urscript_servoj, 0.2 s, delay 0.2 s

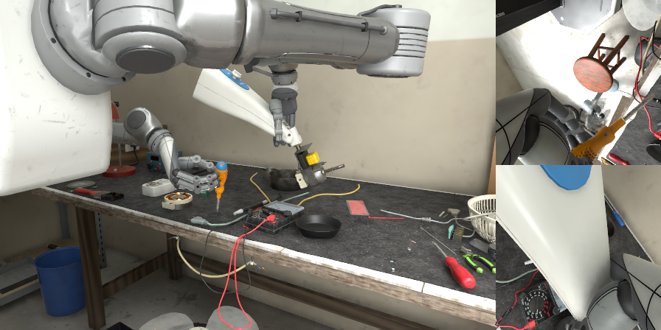R joints 75 51 -66 111 75 -84 49, 624 -134 241, -33 -18 -93, 85 37 -37, 12, tips 17 37 132, 25 68 134, 6 63 132, -10 75 132. L joints 46 48 -65 115 -87 33 25, 453 -53 169, 51 -84 -17, 73 31 61, 18, tips 15 -32 134, 24 -65 135, 7 -68 135, -11 -65 131. Torso joints 680. Camera -220 -582 389, 82 53 -22, 54 -84 -1
servoj([1.3006, 0.8975, -1.1449, 1.9339, 1.3122, -1.4636, 0.8604]) # right
rq_move(226) # right
set_thumb([0.017, 0.037, 0.132]) # right
set_index([0.025, 0.068, 0.134]) # right
set_middle([0.006, 0.063, 0.132]) # right
set_ring([-0.010, 0.075, 0.132]) # right
servoj([0.7956, 0.8371, -1.1409, 2.0088, -1.5263, 0.5778, 0.4373]) # left
rq_move(210) # left
set_thumb([0.015, -0.032, 0.134]) # left
set_index([0.024, -0.065, 0.135]) # left
set_middle([0.007, -0.068, 0.135]) # left
set_ring([-0.011, -0.065, 0.131]) # left
set_torso([0.680])

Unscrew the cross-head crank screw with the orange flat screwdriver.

servoj([1.3743, 0.8121, -1.1676, 1.8461, 1.4357, -1.4551, 0.5715]) # right
rq_move(255) # right
set_thumb([0.009, 0.065, 0.120]) # right
set_index([0.024, 0.060, 0.132]) # right
set_middle([0.006, 0.058, 0.130]) # right
set_ring([-0.011, 0.059, 0.126]) # right
servoj([0.7409, 0.8088, -1.1184, 2.0800, -1.8293, 0.4381, 0.4447]) # left
rq_move(246) # left
set_thumb([0.014, -0.070, 0.117]) # left
set_index([0.022, -0.046, 0.127]) # left
set_middle([0.006, -0.054, 0.129]) # left
set_ring([-0.012, -0.060, 0.129]) # left
set_torso([0.672])
